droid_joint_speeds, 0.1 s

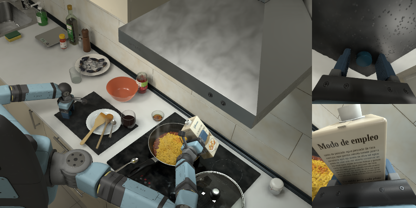R joints 90 119 -117 112 -58 -32 -84, 375 -789 1089, 90 -44 0, -30 -62 72, 61. L joints 82 -5 -105 55 -89 74 138, 663 -100 920, 0 0 -100, -97 22 0, 58. Torso joints 356. Camera -665 -517 2329, 71 -4 -70, -1 -100 5

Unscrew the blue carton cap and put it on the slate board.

[-0.04, 0.00, 0.01, -0.11, -0.11, 0.00, -0.09, 0.46, 0.01, 0.01, 0.01, 0.01, 0.01, 0.01, 0.00, 0.39, -0.010]
